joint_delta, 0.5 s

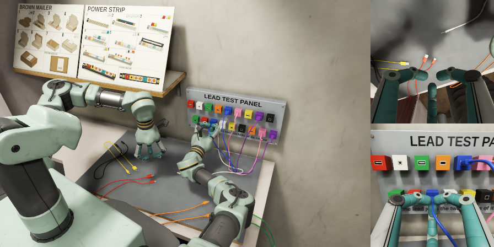R joints 67 0 -93 66 -16 -74 -111, 730 93 176, 98 15 15, 21 -84 -49, 5, tips 0 -11 133, 10 6 134, -7 5 132. L joints 107 43 -109 109 -109 95 -37, 467 215 143, 0 0 -100, 31 -95 0, 20, tips 0 17 132, 15 -9 132, -16 -9 132. Torso joints 327. Base. Camera -52 -350 799, 66 50 -56, 57 -82 -6

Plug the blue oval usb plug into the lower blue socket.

R506500493498510499504496t500511492i485492488m513492489 L499499500495502500496501t500499500i500500500m500500500 T499 B500500500
